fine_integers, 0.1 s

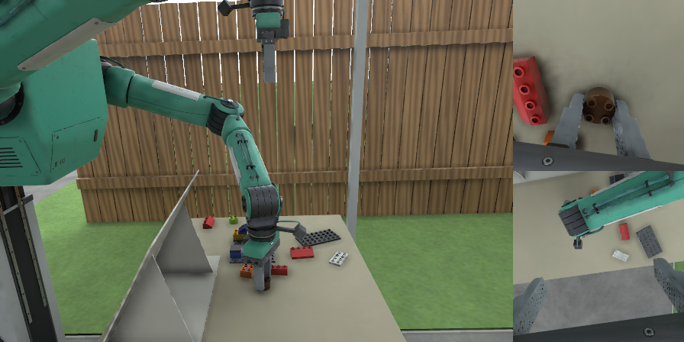R 578 6 504, 0 0 -100, 0 100 0, 110. L 552 -45 19, 0 0 -100, -44 -90 0, 30. Base. Camera 548 -773 521, -1 96 -29, 100 -1 -4
57841,568,50367,-7,-31396,10,11000,55158,-4546,1925,-30615,7020,83,3040,0,0,0

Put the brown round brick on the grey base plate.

57849,572,50362,-7,-31399,23,11000,55140,-4438,3038,-30627,6999,56,95,7,-4,-3
